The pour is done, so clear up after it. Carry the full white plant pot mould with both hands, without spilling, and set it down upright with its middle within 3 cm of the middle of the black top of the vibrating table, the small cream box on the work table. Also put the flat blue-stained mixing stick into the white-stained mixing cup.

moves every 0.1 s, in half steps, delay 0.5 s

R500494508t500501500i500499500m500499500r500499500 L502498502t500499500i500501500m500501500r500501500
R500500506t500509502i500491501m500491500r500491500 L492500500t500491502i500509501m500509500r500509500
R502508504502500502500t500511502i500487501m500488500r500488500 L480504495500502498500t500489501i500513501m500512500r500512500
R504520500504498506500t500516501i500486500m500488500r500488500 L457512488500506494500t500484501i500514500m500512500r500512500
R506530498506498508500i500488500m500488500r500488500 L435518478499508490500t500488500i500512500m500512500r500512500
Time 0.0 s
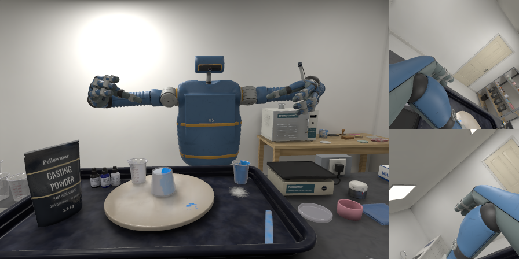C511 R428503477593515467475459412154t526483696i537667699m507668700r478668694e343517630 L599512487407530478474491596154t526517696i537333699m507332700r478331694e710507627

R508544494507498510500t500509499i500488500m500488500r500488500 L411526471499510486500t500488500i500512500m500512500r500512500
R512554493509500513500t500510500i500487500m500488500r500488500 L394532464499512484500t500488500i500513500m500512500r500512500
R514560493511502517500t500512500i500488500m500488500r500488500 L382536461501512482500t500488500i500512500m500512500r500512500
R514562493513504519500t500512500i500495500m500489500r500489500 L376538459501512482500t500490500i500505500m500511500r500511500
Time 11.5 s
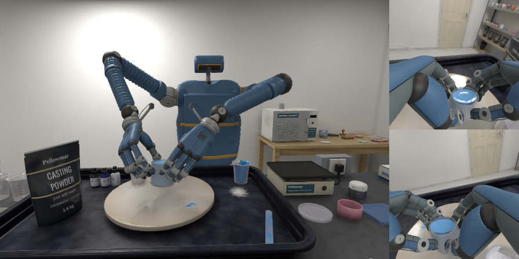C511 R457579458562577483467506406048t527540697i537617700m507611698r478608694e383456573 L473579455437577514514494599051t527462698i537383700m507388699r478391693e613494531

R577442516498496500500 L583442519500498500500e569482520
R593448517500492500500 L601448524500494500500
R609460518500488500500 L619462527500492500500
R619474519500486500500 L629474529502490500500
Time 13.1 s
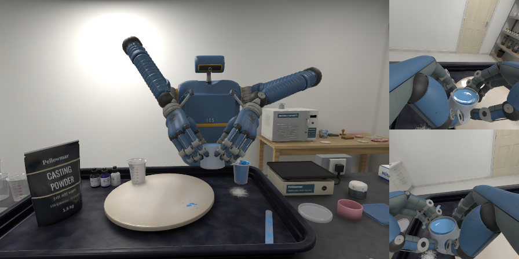C511 R512564466564577494483506402048t527540697i537617700m507611698r478608694e417439562 L528564465435576501496496600050t527462698i537383700m507388699r478391693e663486553

R625490521498486498500 L628492535502488498500e567516588
R625490521498486498500 L628492533502488498500e563516590
R623492521498486498500 L626492533502488498500e559518591
R625490521498486498500 L628492533502488500500e553520593
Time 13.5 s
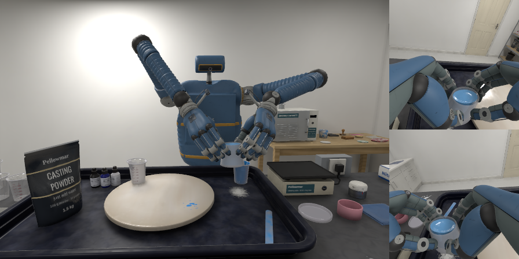C511 R534564469564577500492506401048t527540697i537617700m507611698r478608694e431439556 L550564469436576496488496599050t527462698i537383700m507388699r478391693e679487567

R625490519498486498500 L628492533502488500500e551524597
R625490519498486498500 L628492531502488500500e547532597
R625490519498486498500 L626492533502486498500
R623490519498486498500 L624492533500486498500
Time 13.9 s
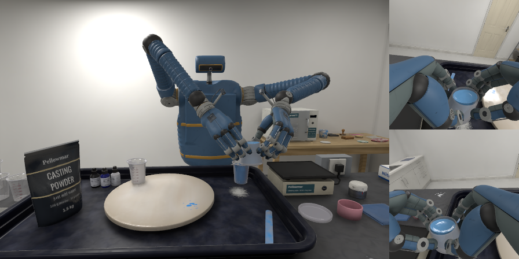C511 R555564472563577505500506400048t527540697i537617700m507611698r478608694e446440553 L572564473436576491480495598050t527462698i537383700m507388699r478391693e692490582

R621492519498488498500 L622494533500486498500
R617498519498488498500 L618500533500488500500
R605510518 L607512528
R589522517 L593524521
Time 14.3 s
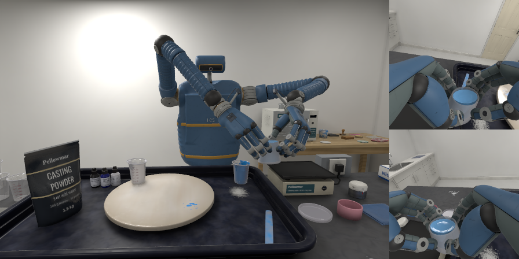C511 R576564475563577511509506401048t527540697i537617700m507611698r478608694e462442551 L593564478437576486473495596050t527462698i537383700m507388699r478391693e701495599

R565534514 L569536516
R545540511 L549540511
R524538507 L528538510
R510530505 L514530507
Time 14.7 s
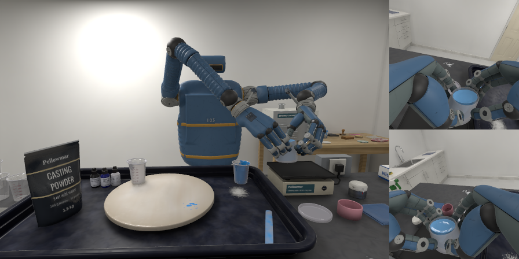C511 R597564477562577516517507402048t527540697i537617700m507611698r478608694e478445551 L613564482438576481465495594050t527461698i537383700m507388699r478391693e708502616

R500520502 L504520506
R496510502498500498500 L500512504
R496504500 L498506504
R494502500 L498502504
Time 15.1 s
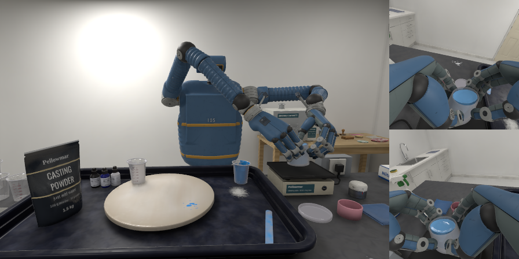C511 R611570480561577517519507402048t527540697i537617700m507611698r478608694e489451551 L627570484438576481464494593050t527462698i537383700m507388699r478391693e710507625

L498500504
hold
R496500502
L498500504
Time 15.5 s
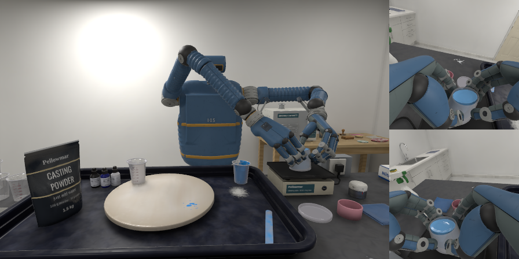C511 R612575480562577516518506402048t527540697i537617700m507611698r478608694e490455549 L629575485438576480464495593050t527461698i537383700m507388699r478391693e710508626

hold
hold
R498496502
hold
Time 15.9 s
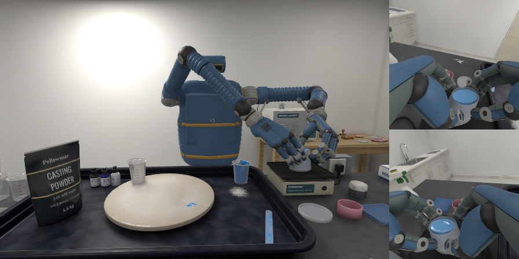C511 R613575480562577516519506402047t527541697i537617700m507610698r478608694e490456548 L629576485438576480464495593050t527461698i537383700m507388699r478391693e710508626

hold
hold
R498496504
hold
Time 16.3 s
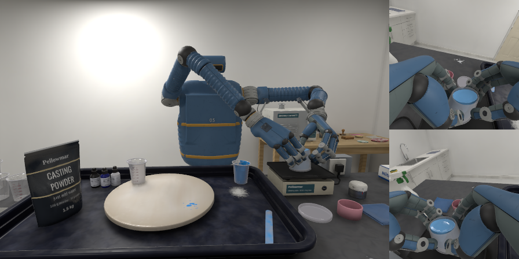C511 R613575480562577516519506402047t527541697i537617700m507610698r478608694e490456548 L629576485438576480464495593049t527461698i537383700m507389699r478391693e710508626

hold
hold
Rt500511498i500490498m500499500 Lt500488498i499510499m500502500
Rt500503500i500497500 Lt500497500i500503500m500501500
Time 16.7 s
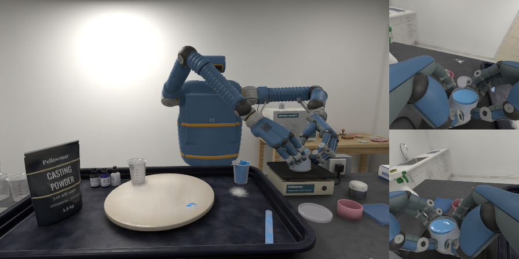C511 R613575480562577516519506402047t527541697i537617700m507610698r478608694e490456548 L629576485438576480464495593049t527461698i538383700m507389699r478391693e710508626

Rt500499500i500501500m500501500r500501500 Lt500501500i500499500m500499500r500499500
Rt500498500i500502500m500503500r500503500 Lt500502500i500498500m500497500r500497500
R498498502t500497500i500503500m500504500r500504500 L496500504t500503500i500497500m500496500r500496500
Rt500495500i500503500m500505500r500506500 Lt500504500i500496500m500495500r500494500
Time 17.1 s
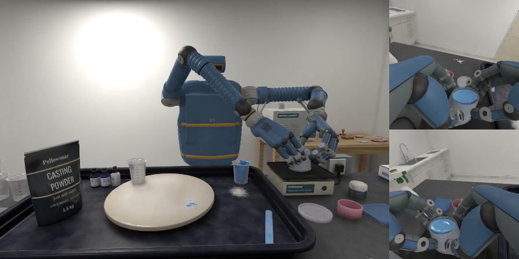C511 R613575480562577516518506402047t527541697i537617700m507610698r478608694e491456548 L629576485438576480464495593049t527461698i538383700m507389699r478391693e710508626

Rt500484500i500511499m500512501r500515500 Lt499514500i500489499m500488500r500484500
Rt500482500i500512499m500511501r500515500 Lt499515500i499488499
Rt500489500i500506500m500508501 Lt499510500i499495500m500492501
Rt500498500i500497500 Lt500502500i500503500
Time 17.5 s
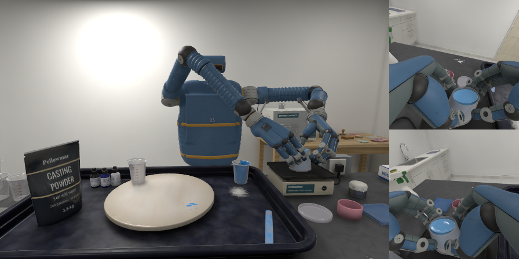C511 R613575480562577516518506402051t527539697i537620700m507612698r478610694e490456548 L629576485438576480464495593054t528464698i538381700m507388699r478390694e710509626

R494494502t500498500i500499500m500506500r500505500 L498494504t500503500i500501500m500495500r500495500
R486490499t500489500i500509500m500514500r500513500 L508486506t500511500i500490500m500487500r500487500
R472482494t500486500i500514500m500516500r500515500 L523474511t500514500i500486500m500485500r500485500
R458468492 L541454518m500489500
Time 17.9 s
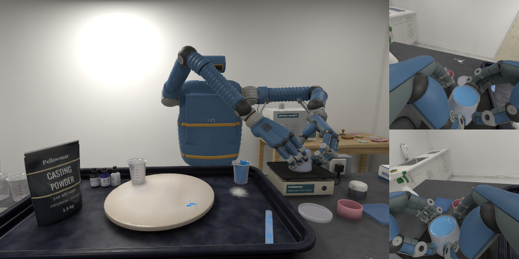C511 R613576480562577516519506402076t526524698i537630699m507623699r478624694e490456548 L629576485438576480464495593077t527476698i537370700m507376699r478375694e710509626

R445452487 L554434529
R435434484 L560412539
R429424482 L561394548
R427414480 L559384553
